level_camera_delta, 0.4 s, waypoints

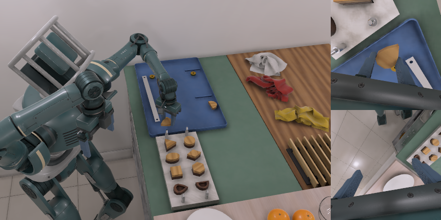R -195 796 728, 0 100 0, 47 0 88, 110. L 19 1173 1192, 0 100 0, -81 0 59, 42. Base. Camera 1239, 0 68 73, 100 0 0

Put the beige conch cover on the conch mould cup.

R500500500 L515448449500439501490 B500500500
